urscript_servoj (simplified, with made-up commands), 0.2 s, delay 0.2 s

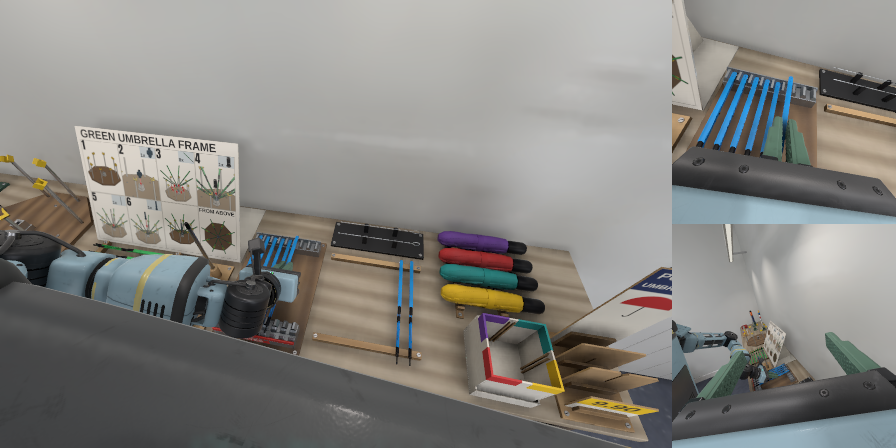R joints 53 48 1 113 -63 68 -28, 435 -236 539, 31 95 -7, 95 -31 4, 110. L joints 64 51 -99 121 -7 -74 -80, 435 222 67, 78 5 -63, 6 -100 0, 7. Torso joints 498. Base. Head 14 49. Camera 115 19 639, 63 16 -76, 25 -97 0
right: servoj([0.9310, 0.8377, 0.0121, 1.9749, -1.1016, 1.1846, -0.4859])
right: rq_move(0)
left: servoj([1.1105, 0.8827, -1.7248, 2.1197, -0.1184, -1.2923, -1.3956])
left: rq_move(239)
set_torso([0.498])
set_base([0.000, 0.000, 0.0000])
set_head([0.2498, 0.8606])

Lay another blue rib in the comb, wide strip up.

left: servoj([1.0894, 0.8667, -1.7276, 2.0905, -0.1396, -1.2885, -1.3778])
left: rq_move(255)
set_head([0.2488, 0.8585])
